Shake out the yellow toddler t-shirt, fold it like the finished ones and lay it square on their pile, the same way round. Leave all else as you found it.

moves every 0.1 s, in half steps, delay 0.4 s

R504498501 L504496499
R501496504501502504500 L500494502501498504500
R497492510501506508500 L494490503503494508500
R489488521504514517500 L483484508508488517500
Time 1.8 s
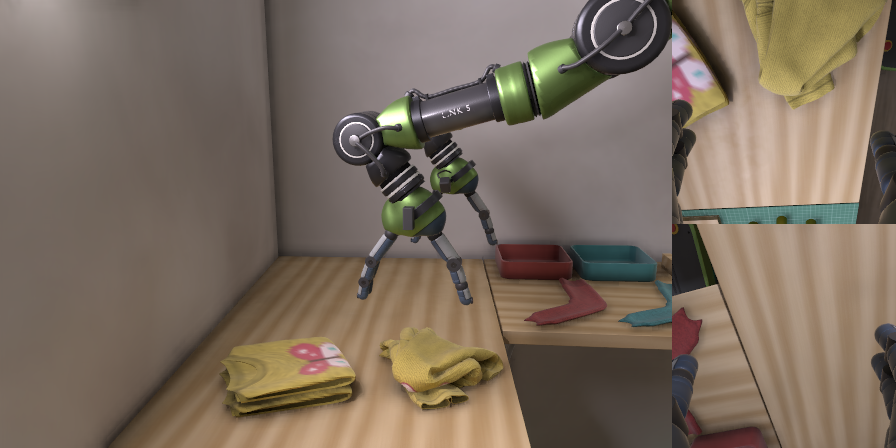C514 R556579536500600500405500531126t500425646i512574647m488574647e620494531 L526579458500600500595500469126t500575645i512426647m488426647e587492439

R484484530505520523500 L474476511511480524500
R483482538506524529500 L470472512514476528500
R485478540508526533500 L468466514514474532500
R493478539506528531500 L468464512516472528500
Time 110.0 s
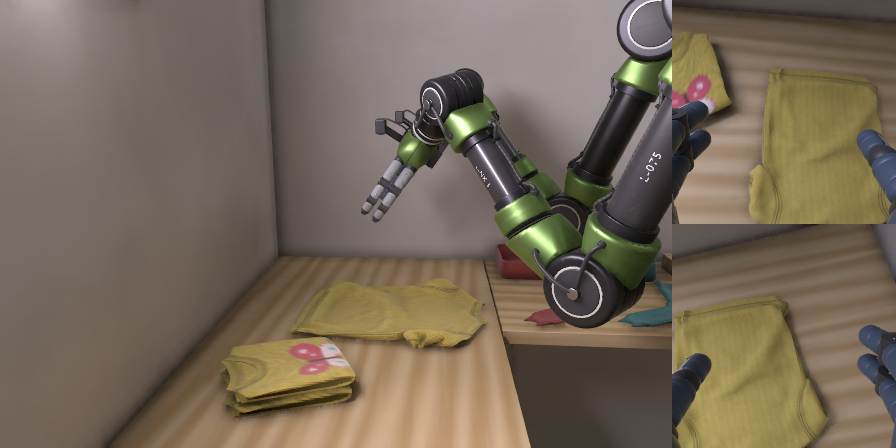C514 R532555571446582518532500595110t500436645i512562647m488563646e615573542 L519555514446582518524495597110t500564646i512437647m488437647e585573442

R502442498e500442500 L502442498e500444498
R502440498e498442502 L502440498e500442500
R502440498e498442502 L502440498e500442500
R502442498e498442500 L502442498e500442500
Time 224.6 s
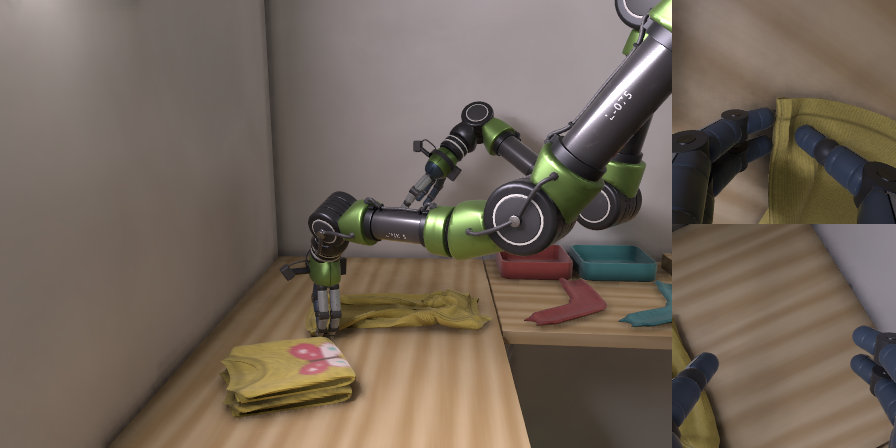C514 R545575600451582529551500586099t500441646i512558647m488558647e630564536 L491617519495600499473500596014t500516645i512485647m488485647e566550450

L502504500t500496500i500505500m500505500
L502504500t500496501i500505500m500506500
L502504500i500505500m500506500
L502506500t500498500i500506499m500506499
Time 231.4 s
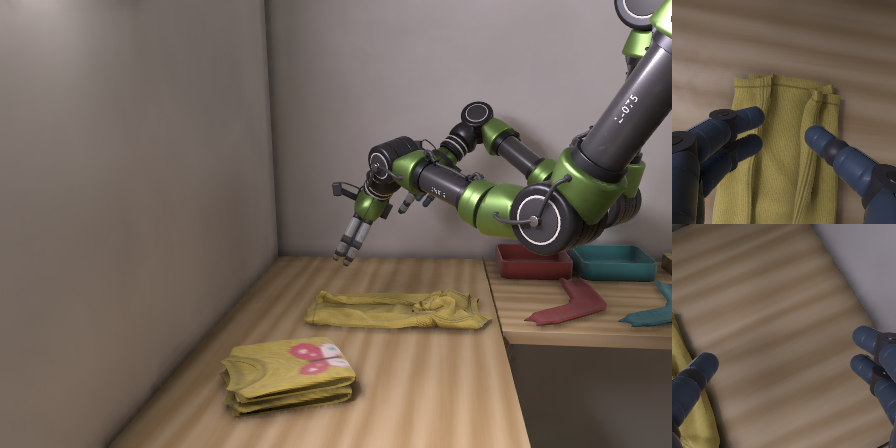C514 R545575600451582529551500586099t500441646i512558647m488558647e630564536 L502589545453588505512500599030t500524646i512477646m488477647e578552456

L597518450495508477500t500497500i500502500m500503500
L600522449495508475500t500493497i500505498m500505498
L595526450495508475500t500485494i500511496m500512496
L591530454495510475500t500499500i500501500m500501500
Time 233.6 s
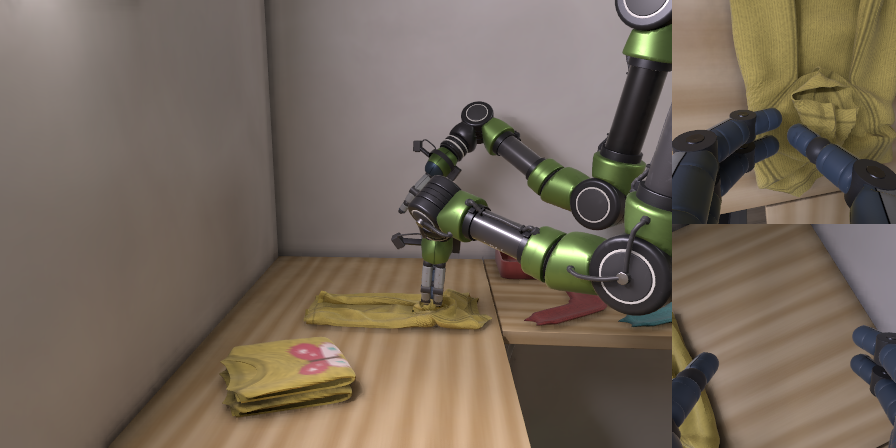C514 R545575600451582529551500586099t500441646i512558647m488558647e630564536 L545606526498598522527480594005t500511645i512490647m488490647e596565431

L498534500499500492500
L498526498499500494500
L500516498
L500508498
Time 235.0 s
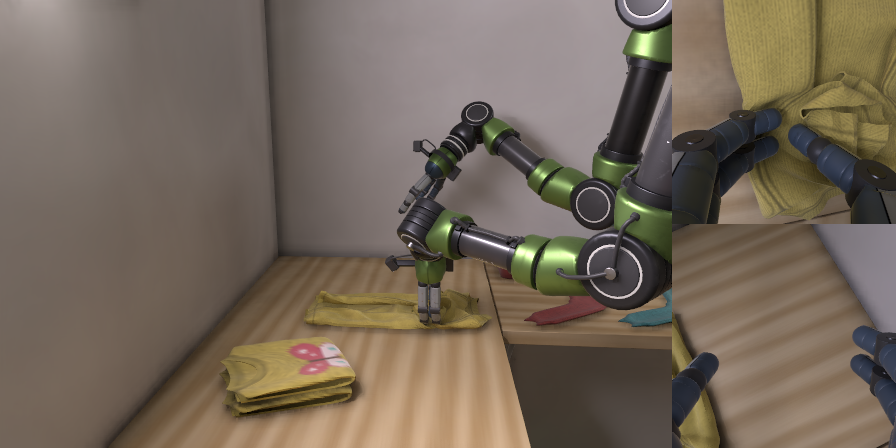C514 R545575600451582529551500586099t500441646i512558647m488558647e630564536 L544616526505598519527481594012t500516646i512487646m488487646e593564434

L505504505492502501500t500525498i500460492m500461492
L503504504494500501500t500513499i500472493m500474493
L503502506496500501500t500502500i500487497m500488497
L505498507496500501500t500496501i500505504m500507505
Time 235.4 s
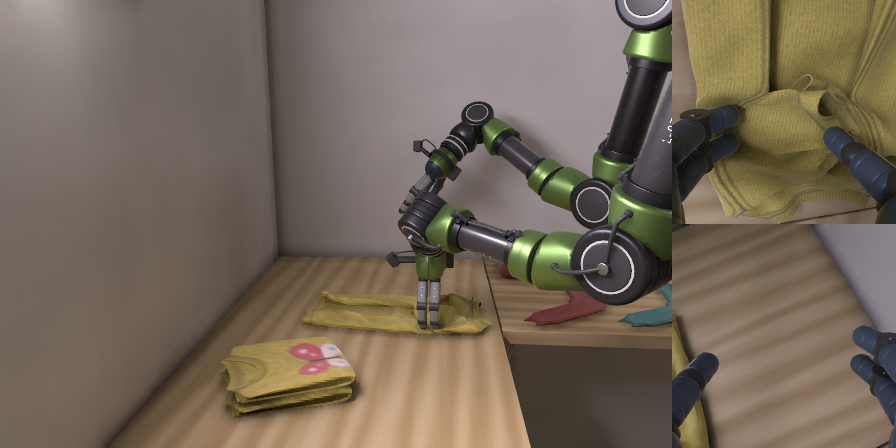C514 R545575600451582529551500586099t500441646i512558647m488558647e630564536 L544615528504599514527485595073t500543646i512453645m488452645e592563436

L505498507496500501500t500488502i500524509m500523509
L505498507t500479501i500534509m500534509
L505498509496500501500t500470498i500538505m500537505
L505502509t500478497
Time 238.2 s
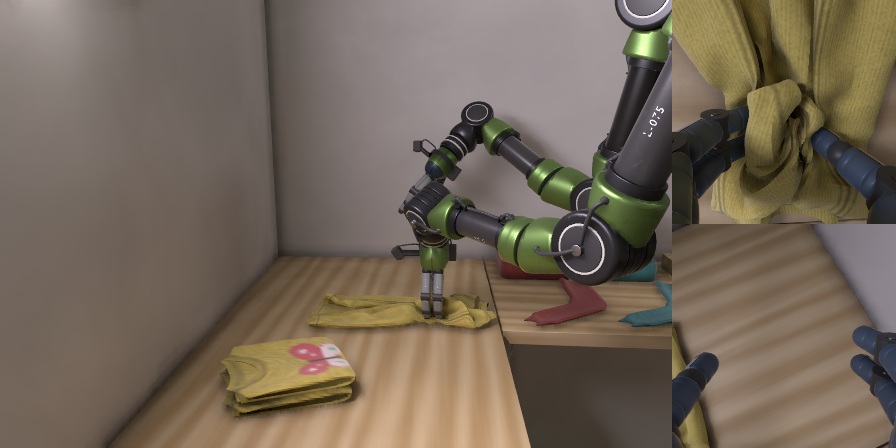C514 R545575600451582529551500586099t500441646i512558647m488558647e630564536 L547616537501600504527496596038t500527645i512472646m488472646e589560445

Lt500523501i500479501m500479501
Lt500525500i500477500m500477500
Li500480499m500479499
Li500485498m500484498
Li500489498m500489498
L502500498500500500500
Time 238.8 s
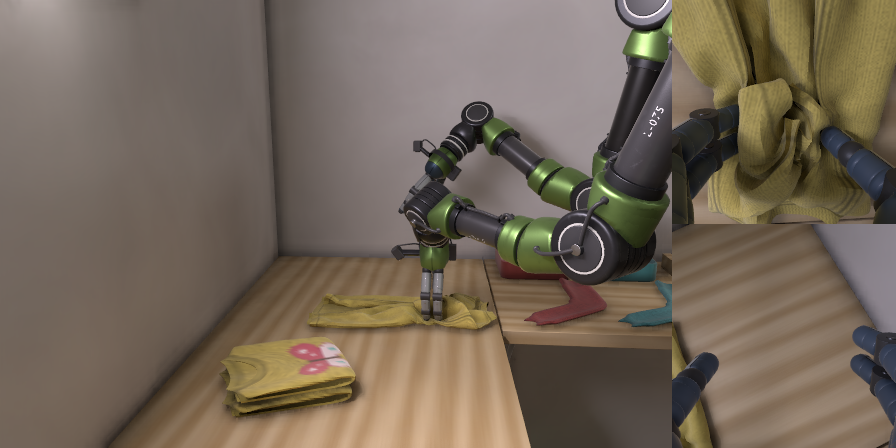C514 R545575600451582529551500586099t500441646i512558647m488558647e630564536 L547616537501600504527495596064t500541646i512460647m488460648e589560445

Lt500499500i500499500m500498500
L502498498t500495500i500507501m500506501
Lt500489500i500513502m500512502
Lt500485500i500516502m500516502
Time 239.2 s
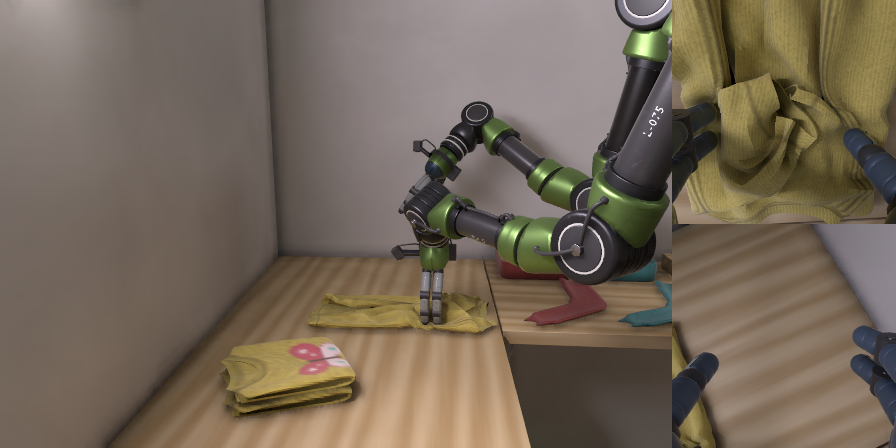C514 R545575600451582529551500586099t500441646i512558647m488558647e630564536 L547616537501600504527496596095t500554646i512442646m488442646e589560445

Lt500489500i500512501m500512501
Li500509499m500509499
L500500498t500496499i500507499m500507499
Li500506499
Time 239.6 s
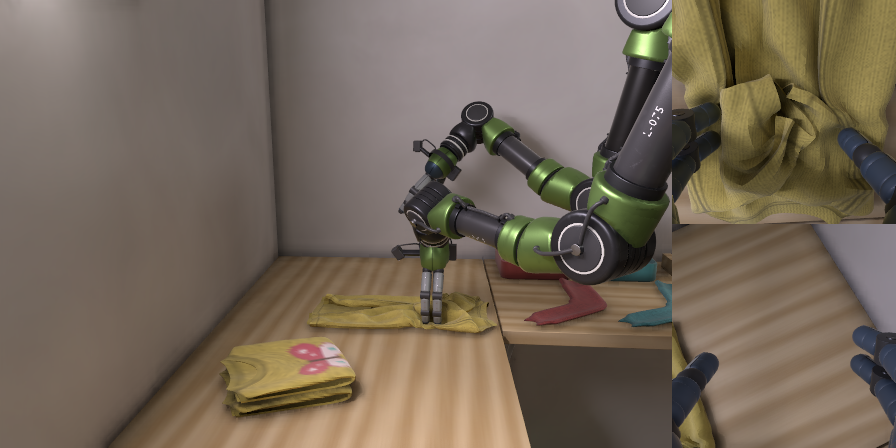C514 R545575600451582529551500586099t500441646i512558647m488558647e630564536 L547616537501600504527496596082t500547646i512448647m488448647e589560445

Li500505500m500504500
Lt500498500m500503500
hold
Li500502500m500502500
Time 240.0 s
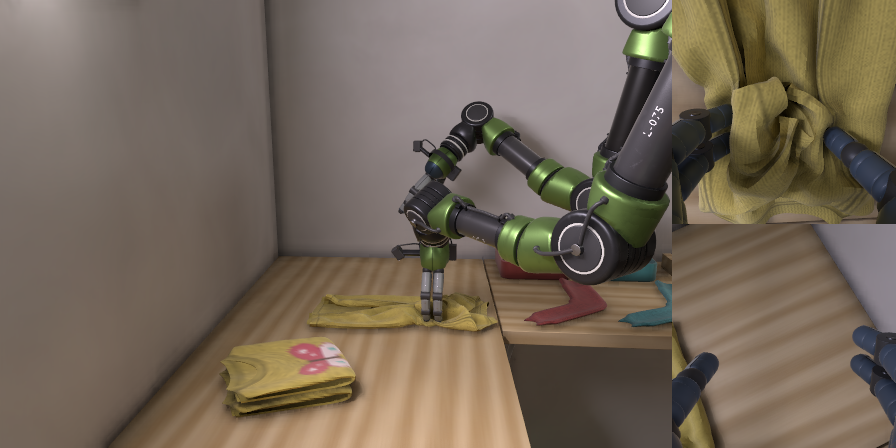C514 R545575600451582529551500586099t500441646i512558647m488558647e630564536 L547616537501600504527496596062t500538645i512459646m488459647e589560445

hold
Li500502500
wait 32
L502498498t500501500i500500501
L502496498t500507501i500495501m500495501
Lt500515501i500487501m500487501
Lt500519500i500483500m500484500
Li500484499m500486499
Li500488498m500490498
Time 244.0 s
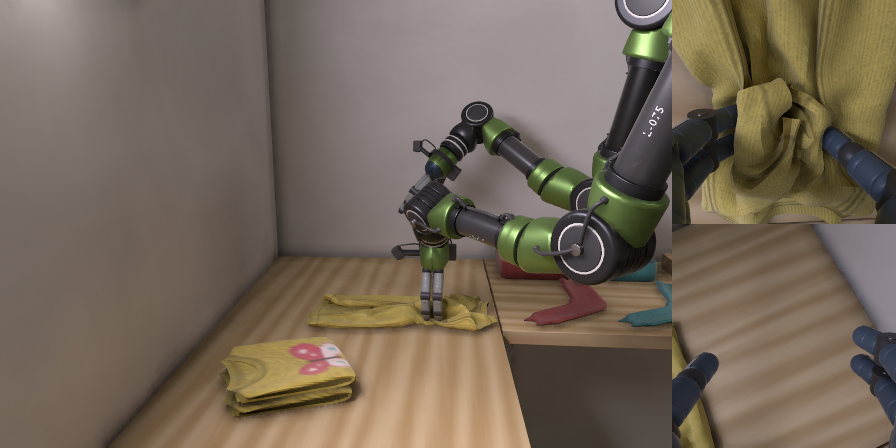C514 R545575600451582529551500586099t500441646i512558647m488558647e630564536 L547616537501600504527496596058t500537645i512462647m488462647e589560445

Li500492498m500495499
Li500498500m500499500
L500498498i500502500
hold
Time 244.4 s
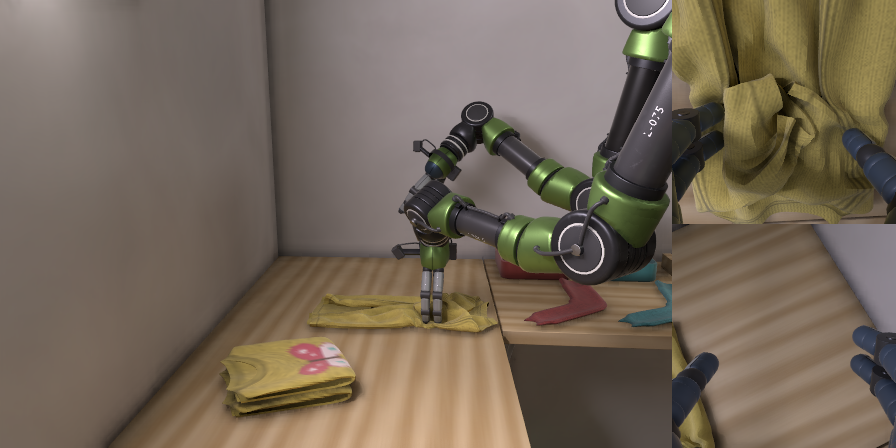C514 R545575600451582529551500586099t500441646i512558647m488558647e630564536 L547616537501600504527496596090t500554646i512447647m488447647e589560445

hold
L500490498500500502500
L502480498497500504500
L502464500497500506500
L502450500495500507500
L502436498498500514500
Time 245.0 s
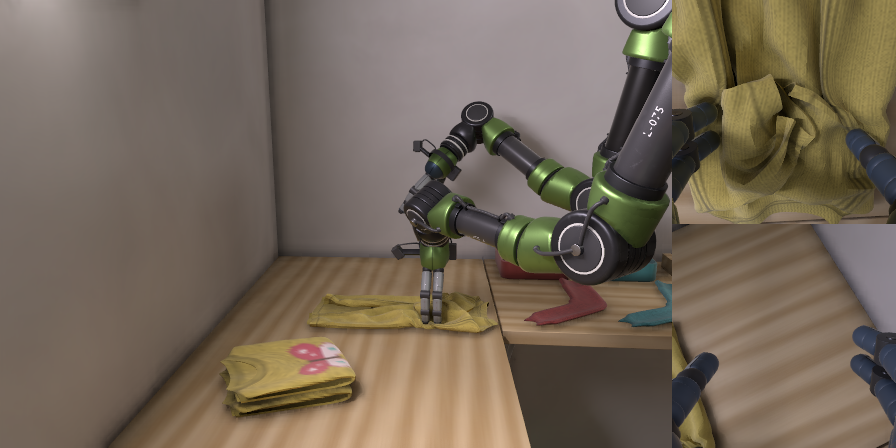C514 R545575600451582529551500586099t500441646i512558647m488558647e630564536 L547616537501600504527496596094t500556645i512444646m488445647e589560445

L504428497501498520500
L505422493506498531500
L507416491509496540500
L508412487510496544500
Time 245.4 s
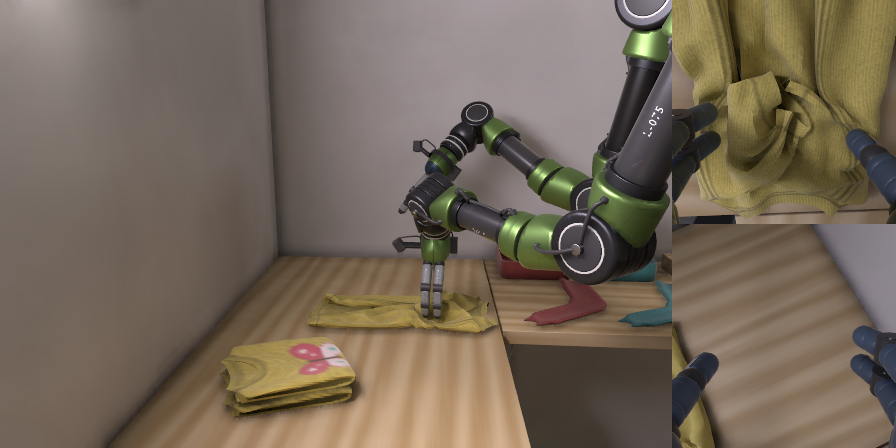C514 R545575600451582529551500586099t500441646i512558647m488558647e630564536 L547610537498600502528498596094t500556645i512444646m488445647e589560446

L508408485512496544500
L506416485511496538500
L504430486508496531500
L503454490505498521500
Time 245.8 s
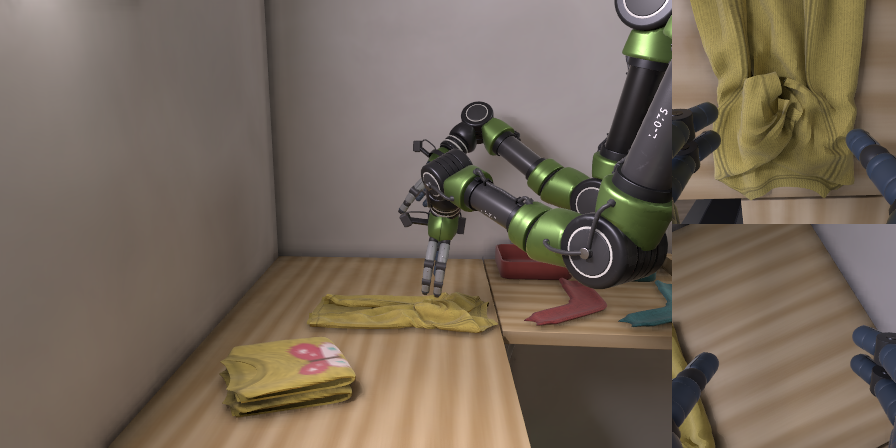C514 R545575600451582529551500586099t500441646i512558647m488558647e630564536 L547600537485599504527500596094t500556645i512444646m488445647e593561443

hold
L503490496
hold
hold
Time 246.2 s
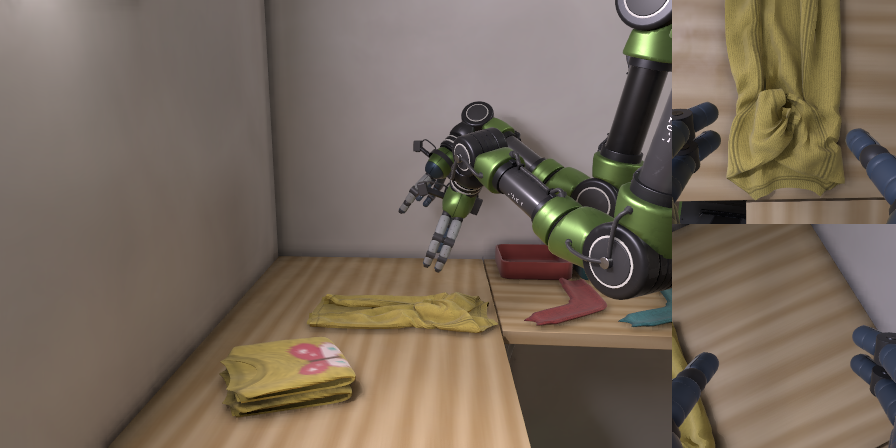C514 R545575600451582529551500586099t500441646i512558647m488558647e630564536 L548587535464593509525500597094t500556645i512444646m488445647e597563439

L500498498
L500500498t500495500i500506500m500504500
L500510500499504496500t500487500i500513500m500512500
L499522504495508489500i500513500m500512500
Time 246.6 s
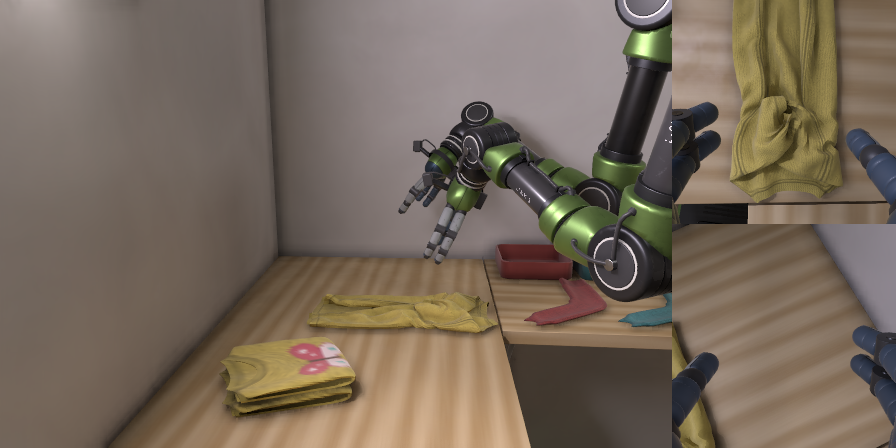C514 R545575600451582529551500586099t500441646i512558647m488558647e630564536 L548584535459591510524500597094t500556645i512444646m488445647e598564438

L499540508492514481500t500488500i500513500m500512500
L498554512489518474500t500488500i500513500m500512500
L498560512488522472500t500488500i500512500m500512500
L498562512488524470500t500488500i500512500m500512500
L499560510488524468500t500488500i500511500m500512500
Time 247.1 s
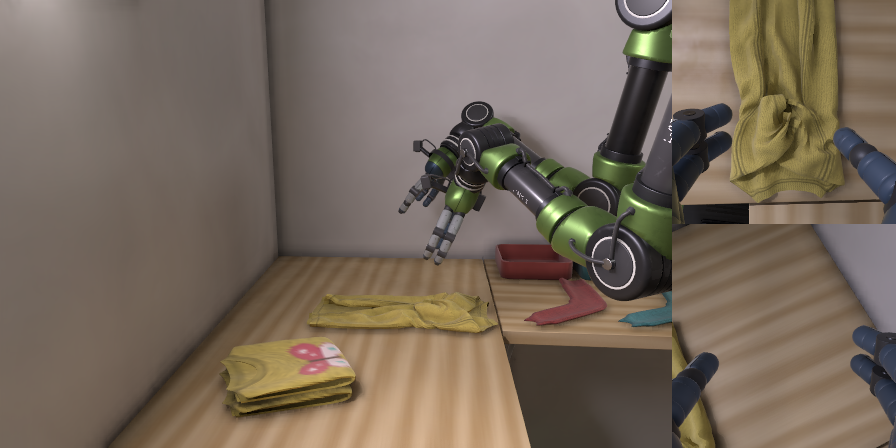C514 R545575600451582529551500586099t500441646i512558647m488558647e630564536 L548586535462592510527501596072t500545645i512456646m488455647e598563438

L499558508488524468500t500488500i500511500m500512500
L499554506490522470500t500496500i500503500m500505500
L500550502491520475500t500492498i500506499m500506499
L500548500492514481500t500497500i500502500m500503500
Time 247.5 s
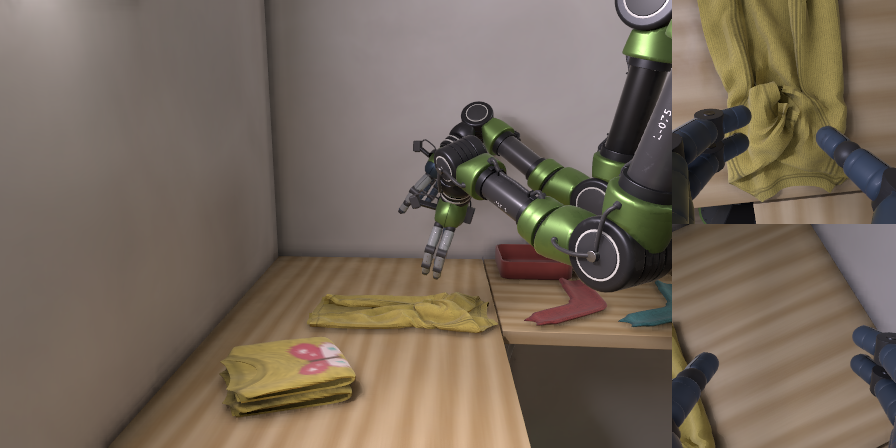C514 R545575600451582529551500586099t500441646i512558647m488558647e630564536 L548595537477597507538502593045t500531645i512470646m488468647e594562442

L500546498496510487500i500504500m500505500
L500544498497506492500i500500501m500501500
L500542498497504494500t500488496i500509498m500510497
L500534498497504496500t500499500i500502500m500501500
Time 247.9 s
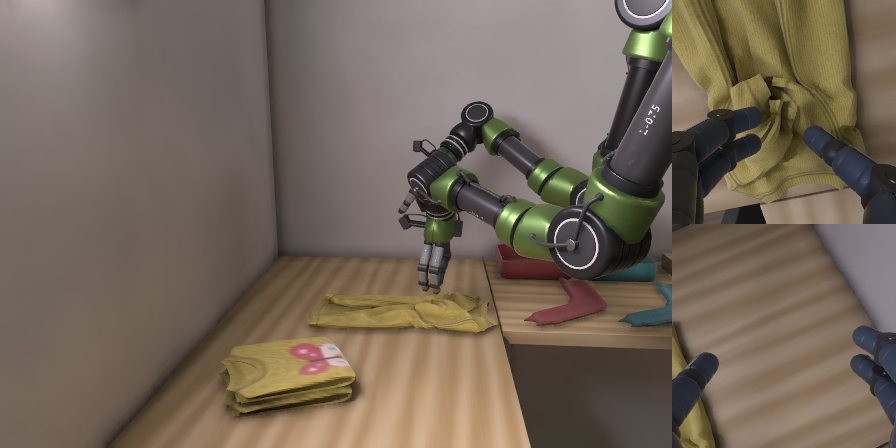C514 R545575600451582529551500586099t500441646i512558647m488558647e630564536 L548604539493600503549501587028t500522645i512477646m488477646e588559448

L500526498499504496500t500494498i500505499m500505499
Lt500506502i500498501m500497501
Lm500498501
L502500498500500500500
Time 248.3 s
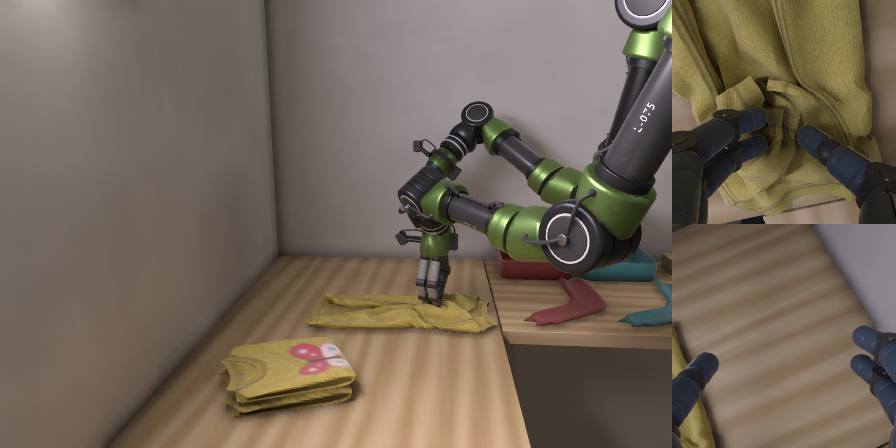C514 R545575600451582529551500586099t500441646i512558647m488558647e630564536 L548612539499600501552500585016t500515644i512482646m488483645e586558450

hold
hold
hold
L500500498t500495500i500504500m500505500
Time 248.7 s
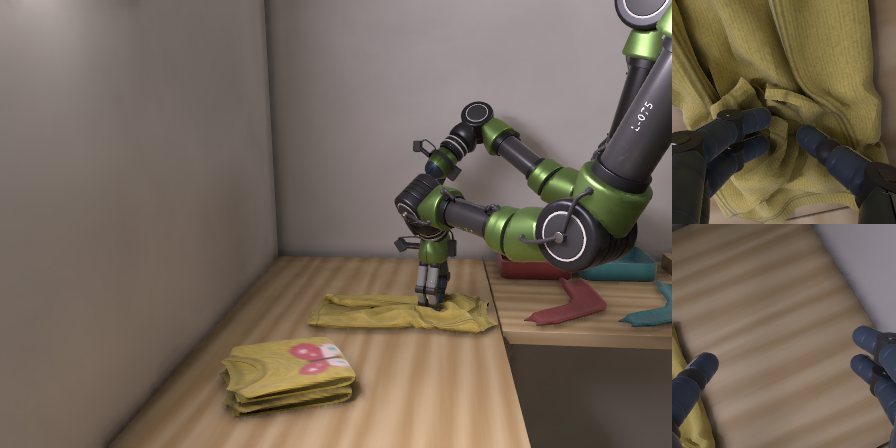C514 R545575600451582529551500586099t500441646i512558647m488558647e630564536 L548614539500600500553500585021t500520645i512482646m488481646e585557451

hold
Li500504500m500505500
L502500498t500495500i500504500m500505500
Lt500495500i500504500m500505500
Li500504500m500505500
Lt500495500i500504500m500505500
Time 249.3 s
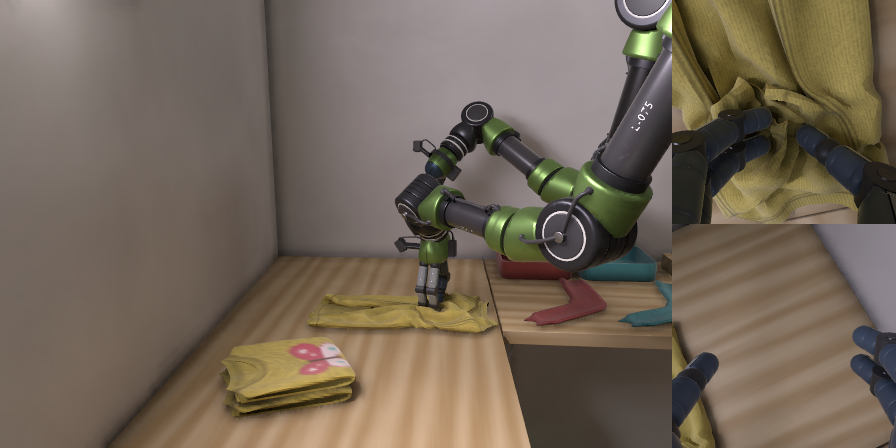C514 R545575600451582529551500586099t500441646i512558647m488558647e630564536 L548614539500600500553500585016t500517645i512484646m488484647e585557451

Lt500495500i500504500m500505500
Lt500495500i500505500m500506500
Lt500495500i500505500m500506500
Lt500494500i500506500m500507500
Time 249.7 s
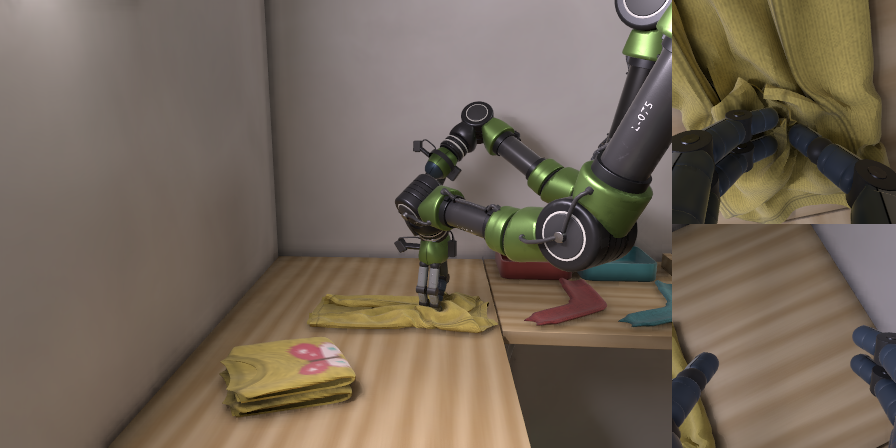C514 R545575600451582529551500586099t500441646i512558647m488558647e630564536 L548614539500600500553500585006t500511645i512488646m488489647e585557451

Lt500498499i500507499m500507499
Li500508499
Li500509499m500505498
Lt500483493i500511495m500513494
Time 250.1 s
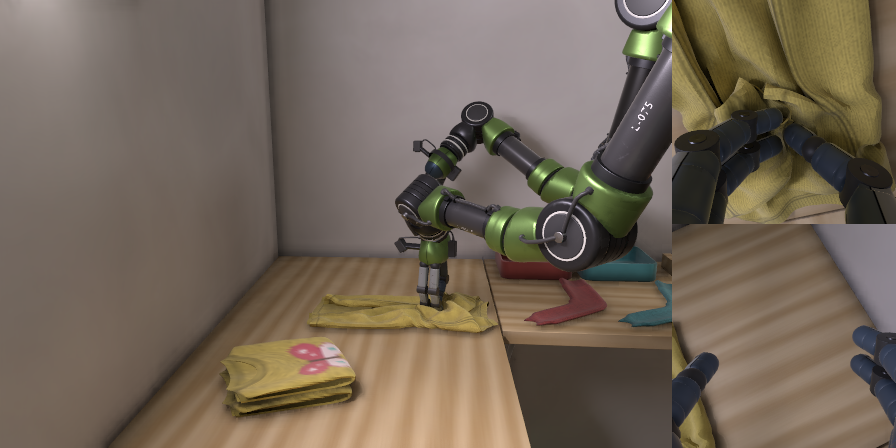C514 R545575600451582529551500586099t500441646i512558647m488558647e630564536 L548615539500600500553500585000t500509647i512491647m488493648e585557451

Lt500472485i500518489m500521488
Lt500465478i500524484m500527484
hold
Li500524486
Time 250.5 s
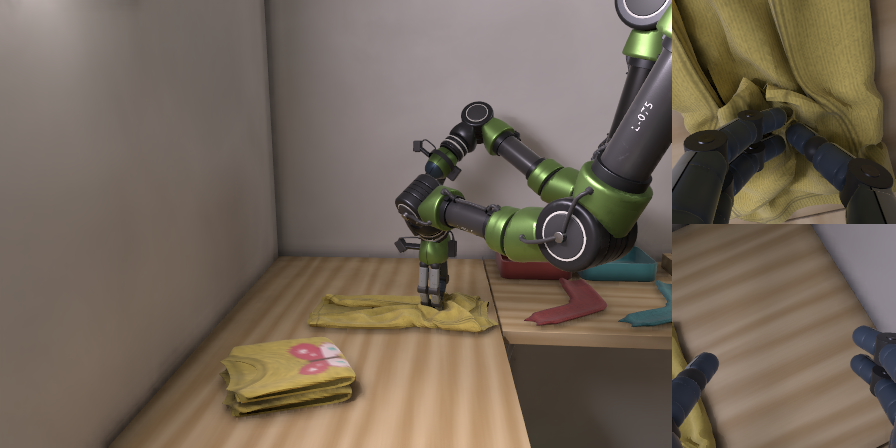C514 R545575600451582529551500586099t500441646i512558647m488558647e630564536 L548615539500600500553500585000t500511647i512494648m488495649e585557451

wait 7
L502496498500502500500
L504492501500506500500
L508488503500514500500
L513484508500520500500
L517484510500526500500
L519486511500528500500
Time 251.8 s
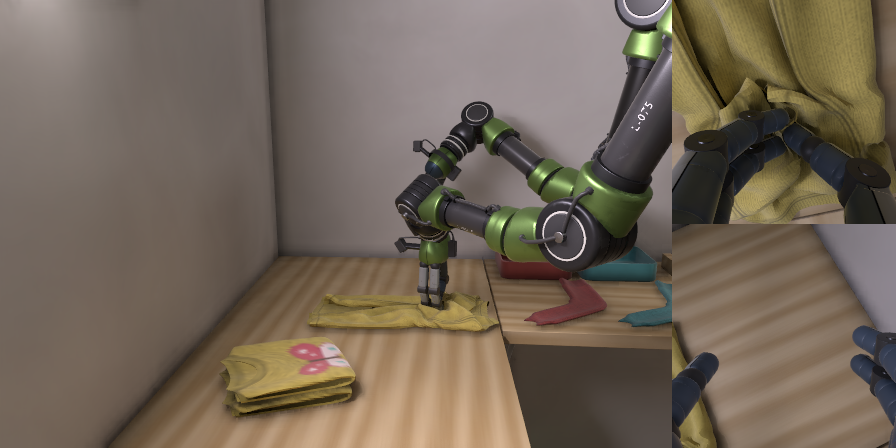C514 R545575600451582529551500586099t500441646i512558647m488558647e630564536 L548614539500600500553500585000t500508646i512495647m488496648e585557451

L519492511500530500500
L519496511500530500500
L518498513500530500500
L518498513500530500500
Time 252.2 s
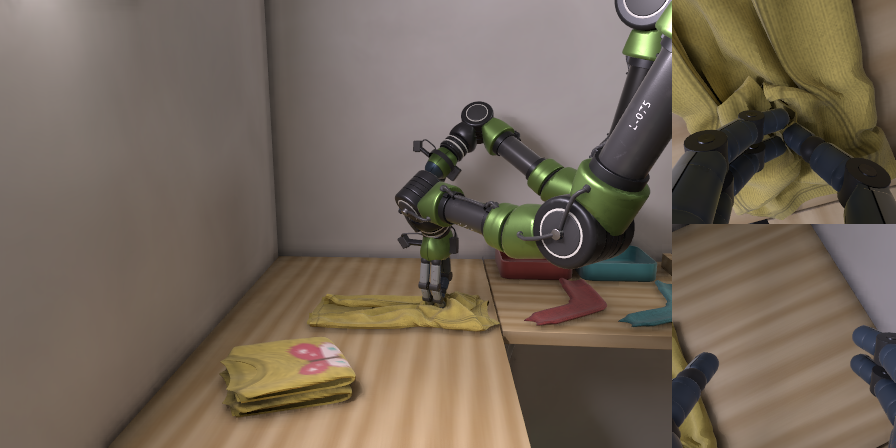C514 R545575600451582529551500586099t500441646i512558647m488558647e630564536 L550612540500600500562500578000t500507646i512495647m488496648e585556453

L518500513502530500500
L520500513500530498500
L518500513500526498500
L515500510500522500500
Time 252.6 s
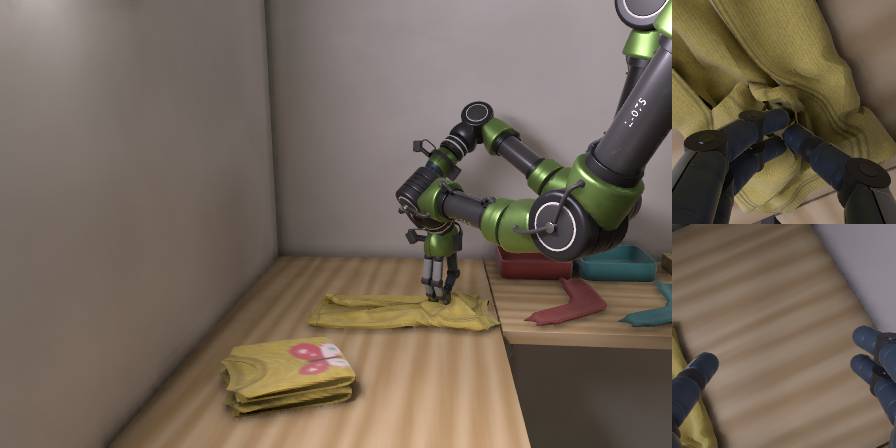C514 R545575600451582529551500586099t500441646i512558647m488558647e630564536 L552612542500600499573501569000t500508646i512495647m488496648e584554456

L511500506500516500500
hold
hold
hold
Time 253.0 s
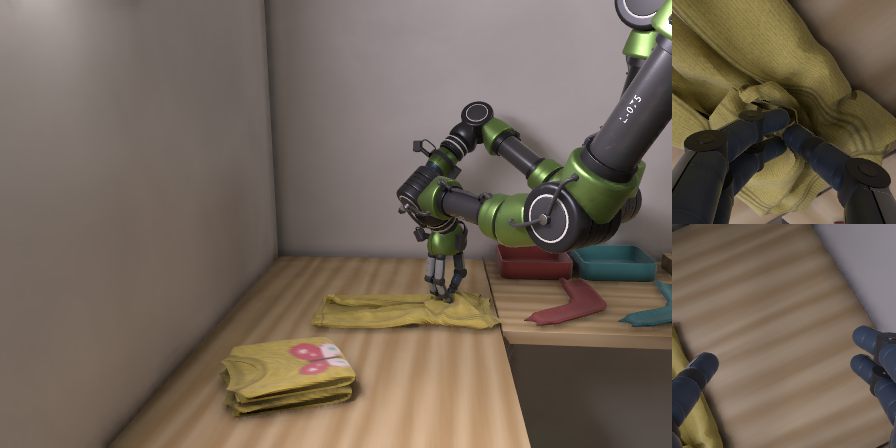C514 R545575600451582529551500586099t500441646i512558647m488558647e630564536 L555612544500600500583500556000t500507646i512495647m488496648e583552459

hold
L501494496502500500500
L499490492
L498482488506498503500
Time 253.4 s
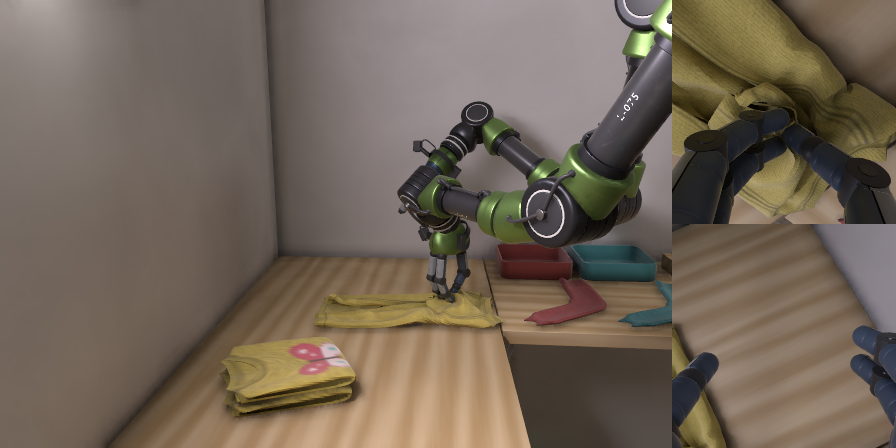C514 R545575600451582529551500586099t500441646i512558647m488558647e630564536 L556612545500600499586500550000t500507646i512495647m488496648e583551461

L494476483506498503500
L494472481507498505500
L495470479507498505500
L495470479507496505500
L495470479
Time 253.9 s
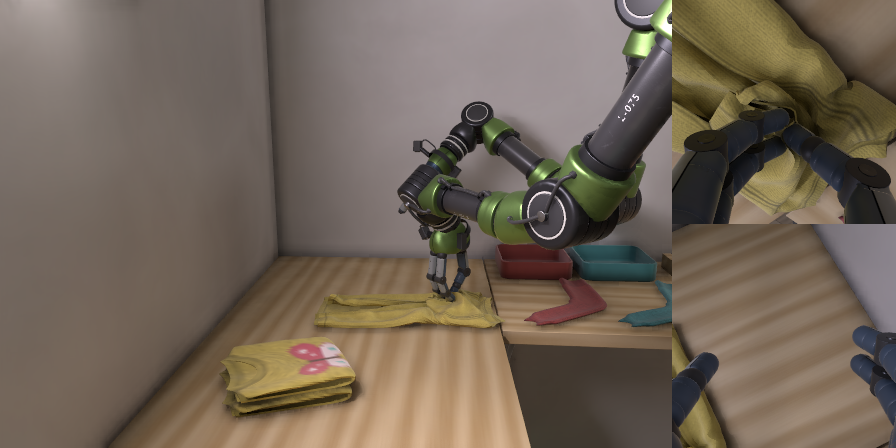C514 R545575600451582529551500586099t500441646i512558647m488558647e630564536 L556611545500600501586500550000t500507646i512495647m488496648e583552460

L494474481506496503500
L496478485
L497486490
hold
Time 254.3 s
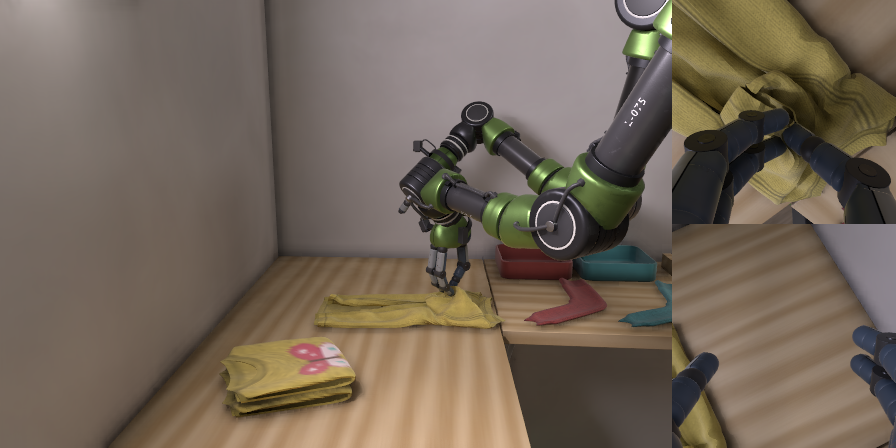C514 R545575600451582529551500586099t500441646i512558647m488558647e630564536 L555607542497600505586500552000t500507646i512495647m488496648e585555456

hold
hold
L504498503
L509500509502502502500
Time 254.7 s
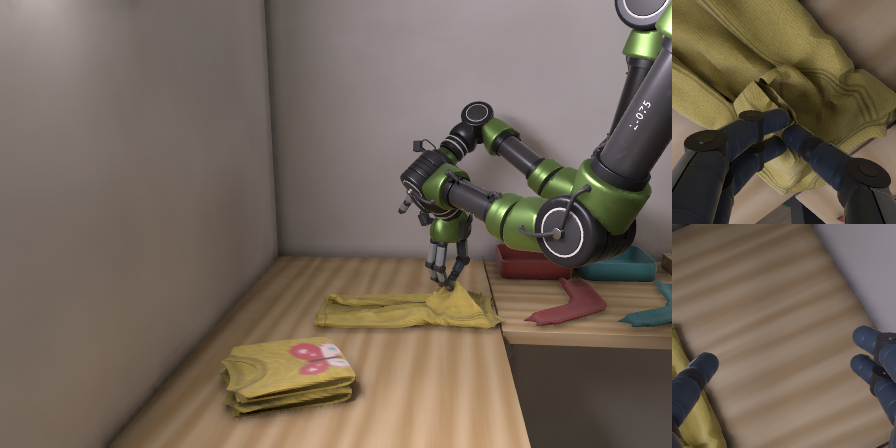C514 R545575600451582529551500586099t500441646i512558647m488558647e630564536 L554603540496600507585500553000t500507646i512495647m488496648e586556453

L514504518
L517506522500504500500
L519510525500506500500
L519512525
L517516522500506500500
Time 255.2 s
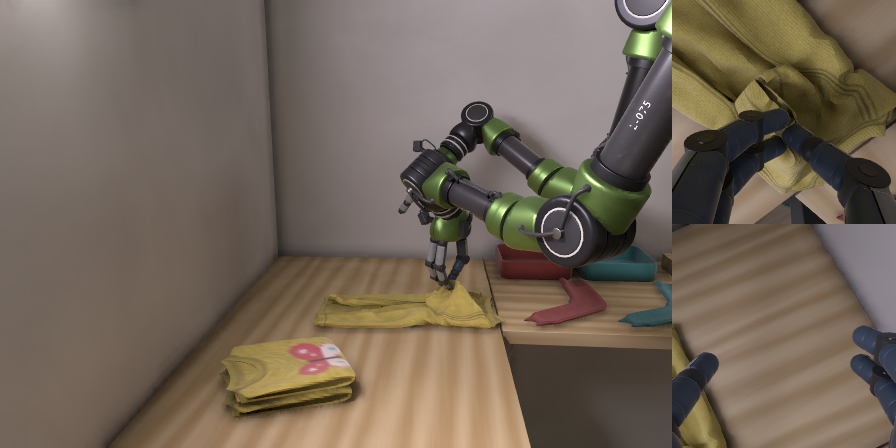C514 R545575600451582529551500586099t500441646i512558647m488558647e630564536 L554603540496600507585500553000t500507646i512495647m488496648e586556453

L517518520
L516524516498506498500
L515528512
L513530510498504498500
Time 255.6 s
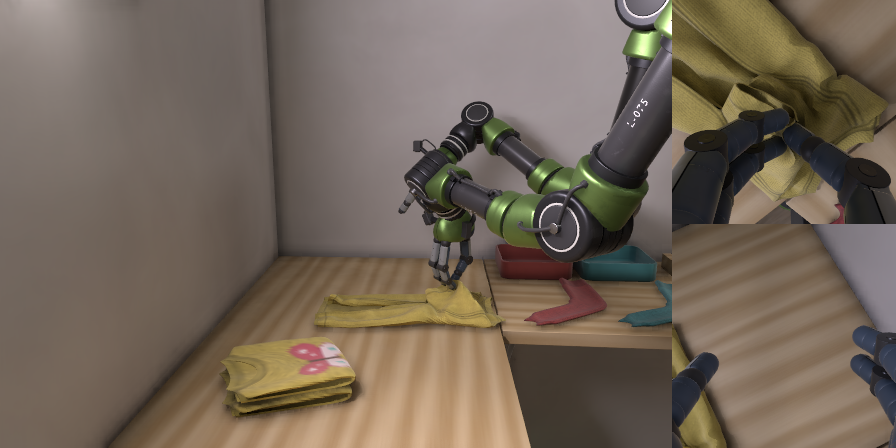C514 R545575600451582529551500586099t500441646i512558647m488558647e630564536 L557605544496600507586500551000t500507646i512495647m488496648e586555456

L511532510498504498500
L507528507
L505522505498502500500
hold
